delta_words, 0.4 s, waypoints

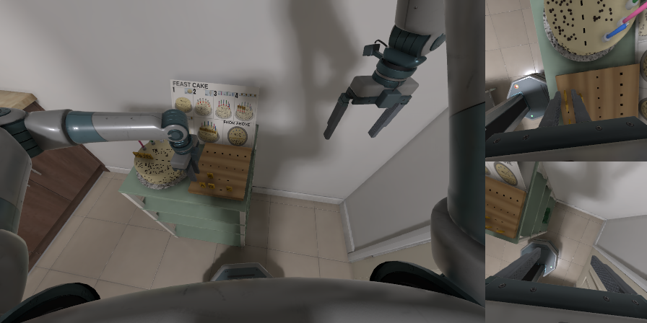R 322 380 381, 0 100 -1, 100 0 6, 128. L -188 600 372, -1 100 0, 16 0 99, 26. Base. Camera 712, 0 81 59, 100 0 0

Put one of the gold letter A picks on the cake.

R right 0 tipaway 0 L right 21 down 19 near 10 tipaway 0 B500500500
